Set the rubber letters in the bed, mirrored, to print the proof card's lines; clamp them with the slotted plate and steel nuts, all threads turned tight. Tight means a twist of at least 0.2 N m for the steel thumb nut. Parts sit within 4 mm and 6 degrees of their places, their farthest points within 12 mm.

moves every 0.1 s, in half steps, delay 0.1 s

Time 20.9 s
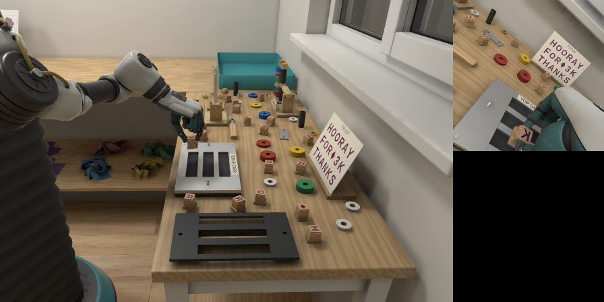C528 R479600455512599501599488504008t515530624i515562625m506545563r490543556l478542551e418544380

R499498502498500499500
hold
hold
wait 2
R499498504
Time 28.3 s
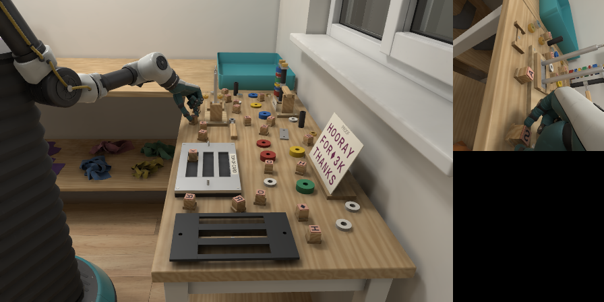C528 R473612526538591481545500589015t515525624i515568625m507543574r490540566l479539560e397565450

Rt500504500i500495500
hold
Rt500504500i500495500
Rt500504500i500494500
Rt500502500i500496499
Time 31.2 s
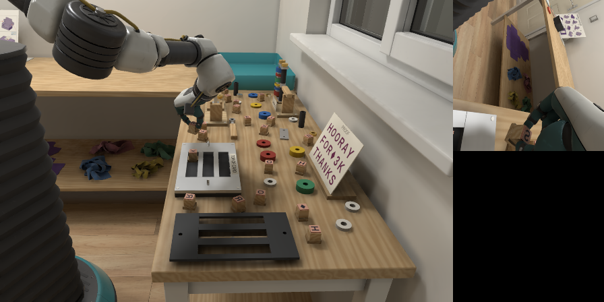C528 R479599476511590542410492542008t514530624i515562625m507545562r490542556l478542551e445527394

R513498418500426506500
R506504443499446504500
R501508467498468501500
R498504485498486501500
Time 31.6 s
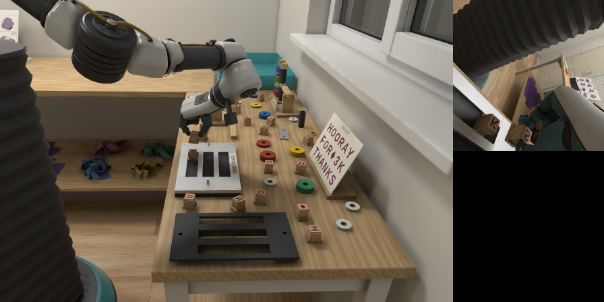C528 R480600462489590543401489499008t514530624i515562625m507545562r490542556l478542551e446532405

hold
hold
R498498499498500499500
hold
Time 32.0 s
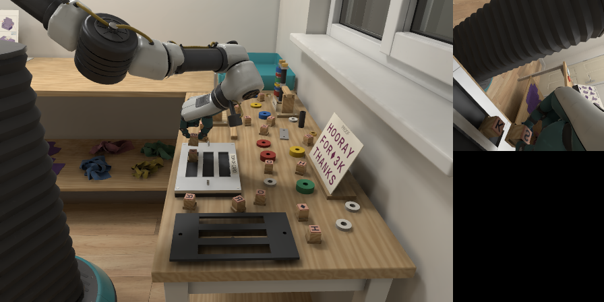C528 R480600460487590542401488495008t514530624i515562625m507545562r490542556l478542551e446533408

hold
R494508498498504499500
R492518498498506501500
R493522496
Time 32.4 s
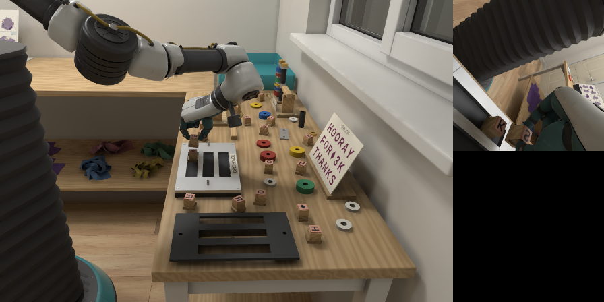C528 R480602460488590541401488496008t514530624i515562625m507545562r490542556l478542551e446534408

R497516497
R497512497
R496510499
R496508499
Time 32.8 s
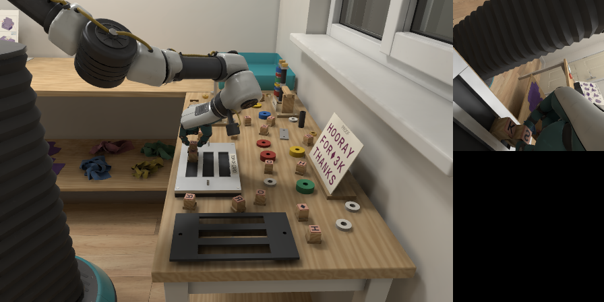C528 R480606459487590541401487498008t514530624i515562625m507545562r490542556l478542551e445536410

R498506499
R502502501
R502500501501502498500
R500500500500502492500
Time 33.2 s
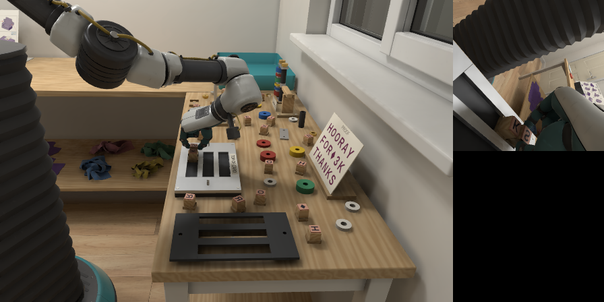C528 R480608459488590541401487498008t514530624i515562625m507545562r490542556l478542551e444537412

R494502500500500485500
R491504502501500482500
R489504501501500484500
R492500500501500490500
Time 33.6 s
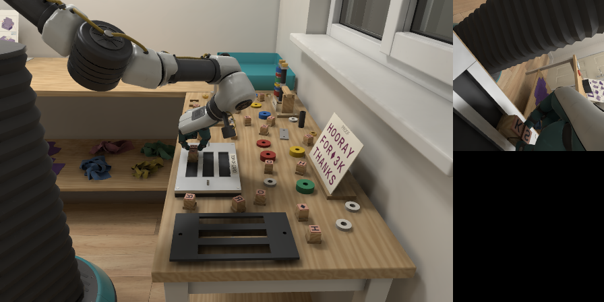C528 R480609460496591542400497498008t515531624i515562625m507545562r490542556l478542551e443536407

hold
hold
hold
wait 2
R497498503
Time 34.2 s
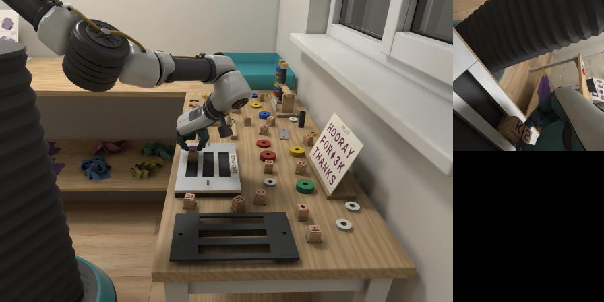C528 R479609460499591542400500498008t514530624i515562625m507545562r490542556l478542551e443535403

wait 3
Rt501507498i501493498
Rt501500500i500499500
Rt500498500i500502500
Rt500496500i500504500
Ri500504500
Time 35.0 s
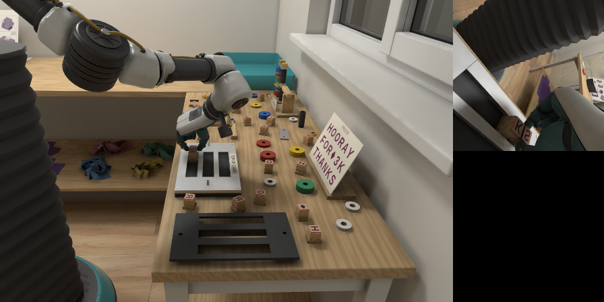C528 R479609460499591542400500498010t514529624i515563626m507545562r490542556l478542551e443535403

hold
Ri500502500m500499505r500498503l500499501
Rm500499506r500499506l501498505
R498486499t501500500m499501507r500500505l500498504
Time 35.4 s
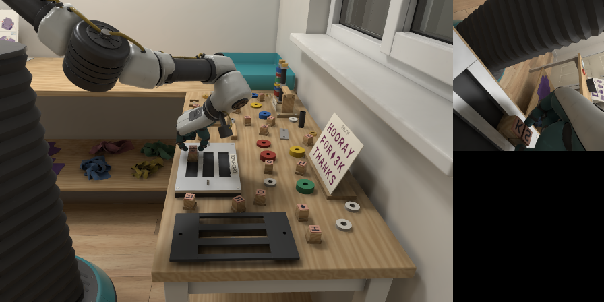C528 R479610460499591542400500498015t514526624i515567626m507544563r490541557l478542551e443535403

R498470499m499500506r500500503l501498506
R497458516496512501500m500500505r500500502
R499460546489534503500r500500502l501499504
R501470575483558508500m500500502r500500502
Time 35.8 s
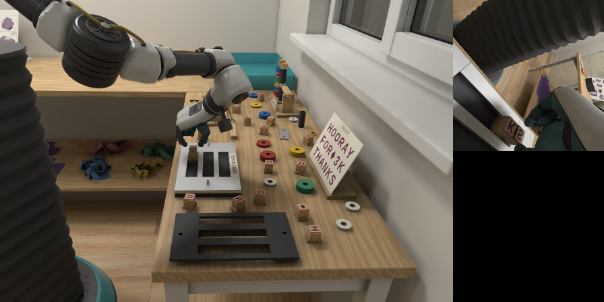C528 R479605461500591541400500501015t515526624i515568626m506544572r490541562l479539557e444532401

R502482599482576513500r500500502
R505492612480584519500r500500502
R508496617481588522500m500500501
R508496615485590523500
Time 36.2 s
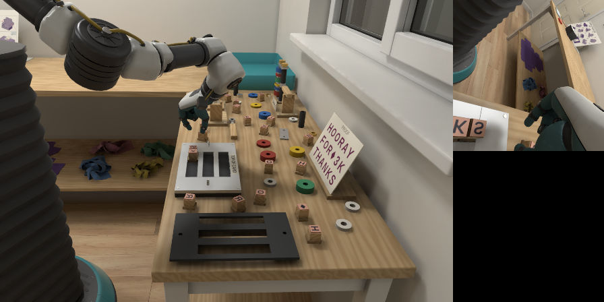C528 R480602478508596526412495547015t515526624i515568626m506543574r490541565l479539560e443536406

R507496610489588524500
R507496604495582524500r500499501
R507498592498572520500
R505502568499556516500
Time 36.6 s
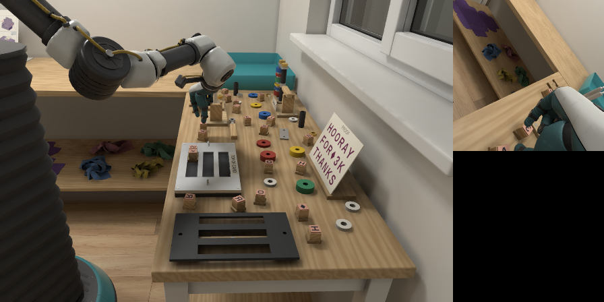C528 R482602500503599514457489589015t515526624i515568626m506543574r490541566l479539560e438546418

R502508542501536511500
R500510521501518504500
hold
R498498501501502498500
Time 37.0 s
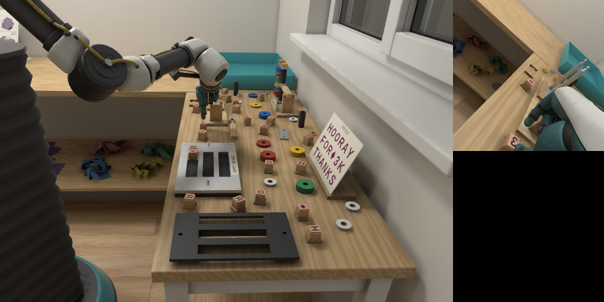C528 R483603511497599513485486598015t515526624i515568626m506543574r490540566l479539560e434550426

hold
hold
R501508498
R501520498
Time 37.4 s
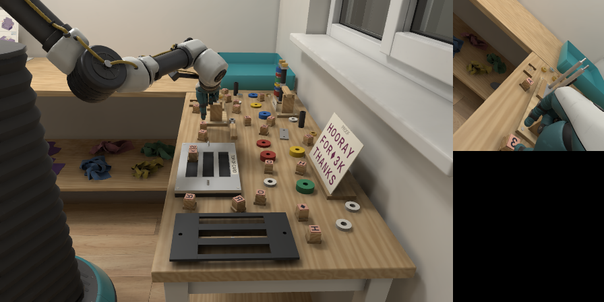C528 R483603511498599514485486598015t515526624i515568626m506543574r490540566l479539560e433550426

R500530500
R498532499
R498528499
R498518499
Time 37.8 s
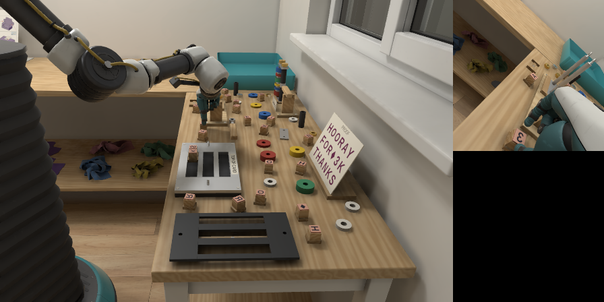C528 R483609511498599514485486598015t515526624i515568626m506543574r490540566l479539560e432551428

R498506499
hold
hold
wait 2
R499496498
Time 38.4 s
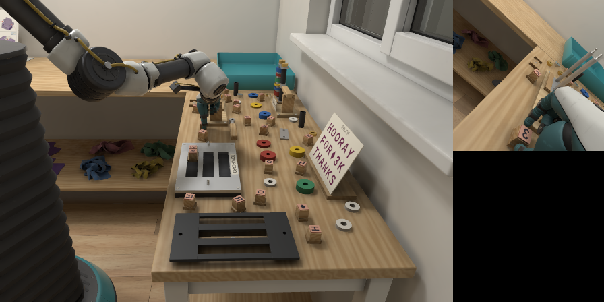C528 R483612511498599514485486598015t515526624i515568626m506543574r490540566l479539560e432551429

hold
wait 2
Rt500504500i500495500
hold
Rt500504500i500495500
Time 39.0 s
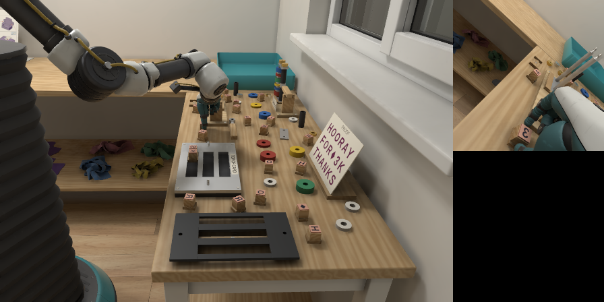C528 R484612510498599514485486598014t515527624i515567626m506543574r490540566l479539560e432551429

Rt500504500i500494500
Rt500502500i500496499r500500499
Rt500507498i501491497m500500498r500501498l500501498
Rt501512496i502487495m500500497r500500497l501500497
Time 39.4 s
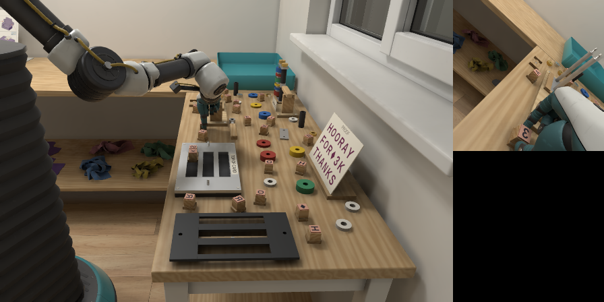C528 R484612511498599514485486598009t515529625i515563626m506543574r490540566l479539560e432551429

Rt501514496i502487496m500500497r500500497l501500497
Rt501515496i502487496m500500497r500500497l501501497
Rm500500497r500500497l501500497
R496486499m500500497r500500497l500500498
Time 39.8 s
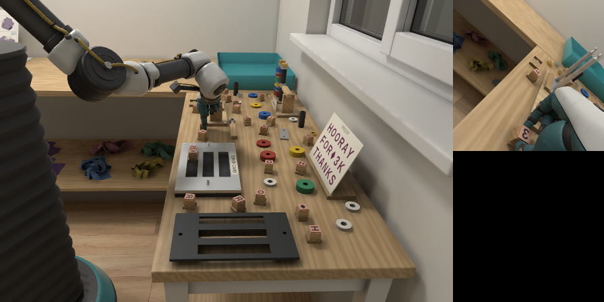C528 R484612510498599514485486598008t515530624i515562625m507544571r490540563l479539556e432551429

R496466499m500500497r500500497l500500498
R501444484498514499500
R505434456496536501500m500500497r500501497l500501498
R504442435496556501500
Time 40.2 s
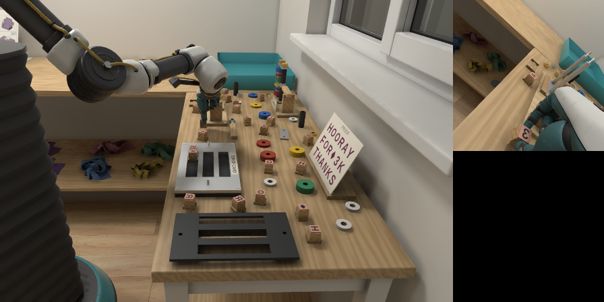C528 R484607510499599513489487598008t515530624i515562625m507544568r490540559l479540553e433551425

R503464426496564501500m500500497
R503484424496568501500m500500497r500501499l500501499
R506494423496568501500
R505496426498568501500
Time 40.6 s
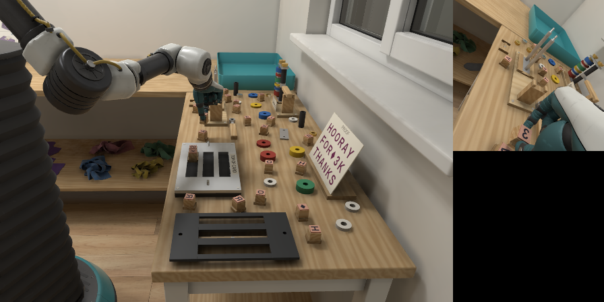C528 R486599495503600509530491595008t515530624i515562625m507544564r490541557l479540552e432547402

R505498426497568503500m500501499r500501499l500501499
R508498421497572503500
R510498415497578503500
R509498411496582505500
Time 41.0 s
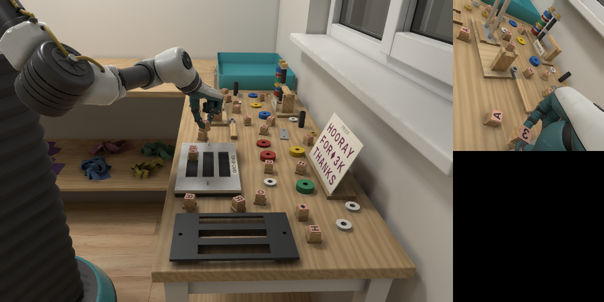C528 R487599479505600505571493570008t515530624i515562625m507545562r490542556l478542551e429542389

R510498409496582505500
R511498414496578505500
R509504434497560503500
R505508460499538504500
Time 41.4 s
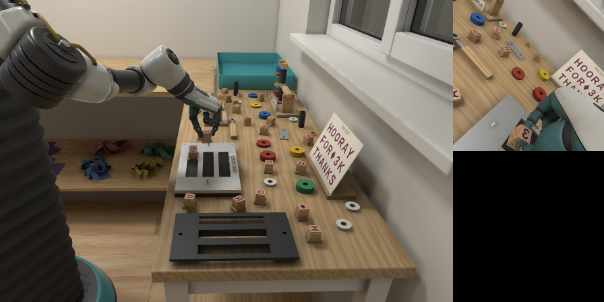C528 R489599460503600501598497522008t515530624i515562625m507545562r490542556l478542551e431535382

R501508484499518502500
hold
hold
R499496502
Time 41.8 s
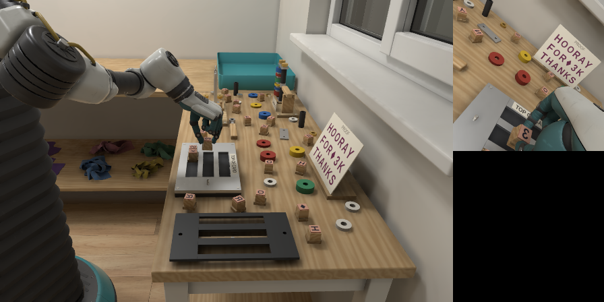C528 R490600455502600501600498504008t515530624i515562625m507545562r490542556l478542551e430535381

hold
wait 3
R499500504
hold
hold
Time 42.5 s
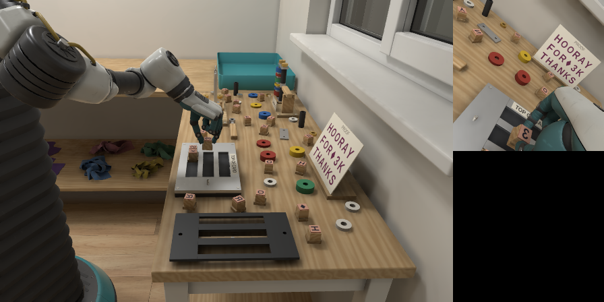C528 R490600455502600500600498505008t515530624i515562625m507545562r490542556l478542551e430536382

hold
R502510501498500501500
R504522501498502501500
R501526502
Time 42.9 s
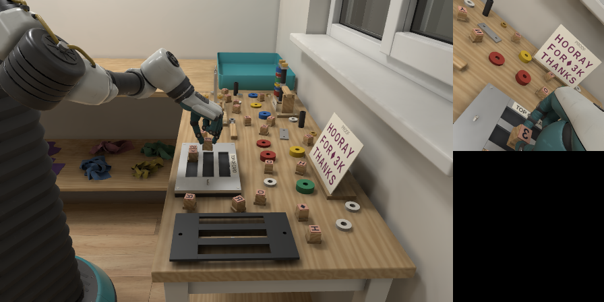C528 R490601455501600500600499505008t515530624i515562625m507545562r490542556l478542551e429537382

R499522502
R499518502
R500512500
R501506502
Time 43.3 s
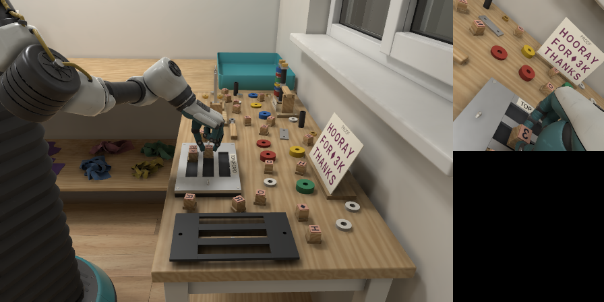C528 R491607455501600499600499504008t515530624i515562625m507545562r490542556l478542551e425543385

R504502501
R499502502500500492500t502515495r499501500
R496504501500500485500
R491506502501500482500
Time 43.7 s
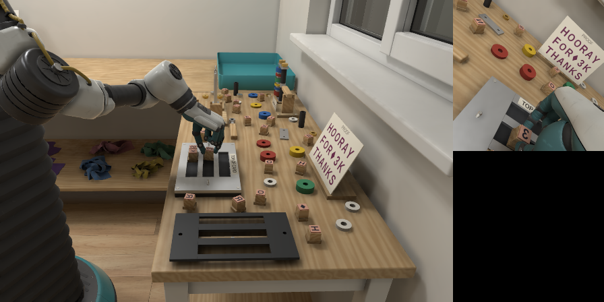C528 R491608455503600499600497504009t515529624i515561625m507545562r490542556l478542551e423545386

R491506502501500484500
hold
hold
hold
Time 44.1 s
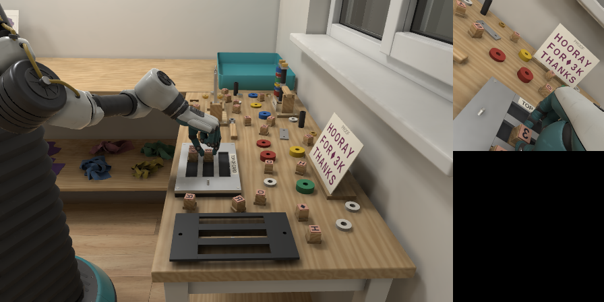C528 R490609455513599500599487504008t515530624i515562625m507545562r490543556l478542551e418549386

Rt501507498i501493498
Rt501500500i500499500
Rt500498500i500502500
Rt500496500i500504500
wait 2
